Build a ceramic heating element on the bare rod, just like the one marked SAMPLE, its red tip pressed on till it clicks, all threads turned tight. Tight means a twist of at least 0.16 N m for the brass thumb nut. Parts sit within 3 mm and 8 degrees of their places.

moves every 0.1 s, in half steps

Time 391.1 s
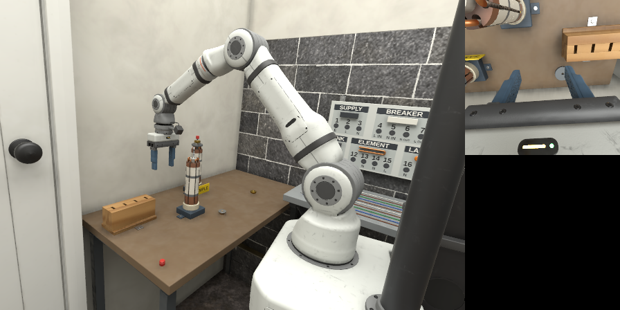C513 R438573473500600500441500419067e506471423

R432578504
R434580504
R436580503
R438580505
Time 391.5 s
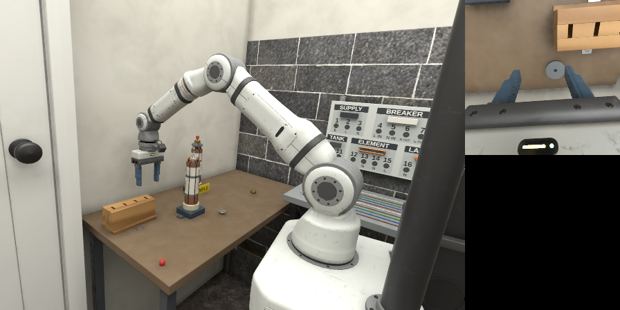C513 R423590474500600500441500419067e493486428

R440580505
R444574504
R456556502
R472536502
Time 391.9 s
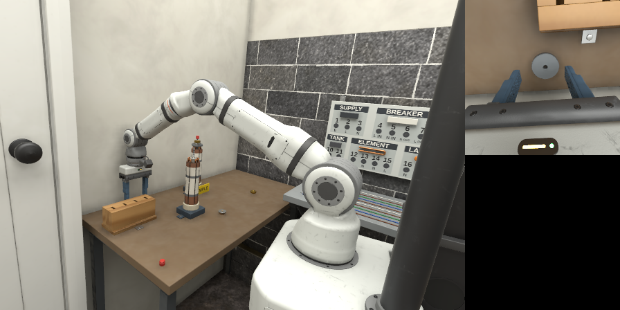C513 R412605475500600500441500419067e483503431

R488516500
R496504501
hold
hold
R502512500
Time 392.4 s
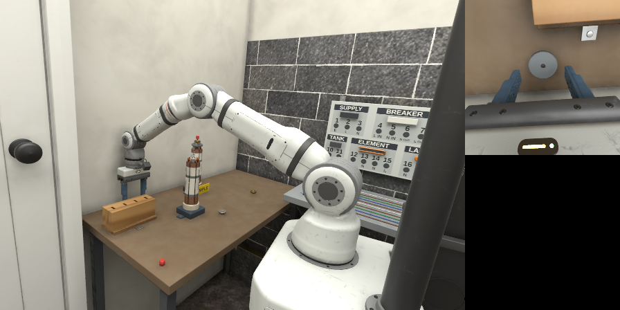C513 R411606475500600500441500419067e482505431

R502522498
R502528498
R502526498502500500500
R502520500
